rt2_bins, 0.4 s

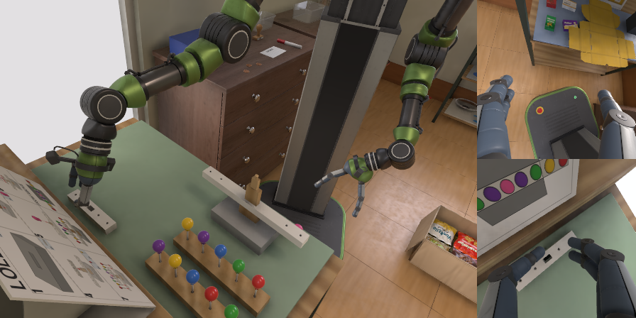R 654 -550 864, 7 -45 -89, -79 -57 23, 35, tips 0 -27 145, 12 26 146, -12 26 146. L 255 82 705, 44 -33 -84, -38 -91 16, 126, tips 0 75 145, 12 -74 147, -12 -74 147. Base. Camera 1063 -89 1455, -74 -16 -65, -29 95 10

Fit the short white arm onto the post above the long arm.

0 128 128 106 128 128 128 183 128 128 128 128 128 128 128 128 128 128 128 128 128 128 128 0 128 128 128 128 128 128 128 128 128 128 128 128
